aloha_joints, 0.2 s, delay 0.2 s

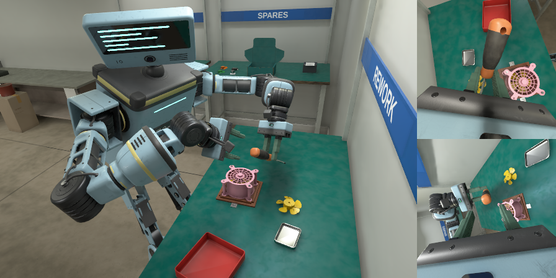R joints 99 45 -60 112 -80 59 64, 492 -59 324, 21 79 -58, 10 -61 -79, 56. L joints 105 38 -75 99 -83 69 -44, 532 81 227, 12 -55 -83, -96 14 -23, 27. Torso joints 450. Base. Camera 879 -658 751, -56 67 -49, 79 61 -6
[1.828, 0.671, -1.317, 1.724, -1.444, 1.197, -0.760, 0.24, 1.729, 0.790, -1.053, 1.958, -1.402, 1.025, 1.112, 0.51, 0.450, 0.000, 0.000, 0.000]

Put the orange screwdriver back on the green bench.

[1.829, 0.671, -1.317, 1.727, -1.444, 1.197, -0.757, 0.00, 1.728, 0.793, -1.052, 1.962, -1.403, 1.024, 1.113, 0.51, 0.450, 0.016, -0.043, -0.190]
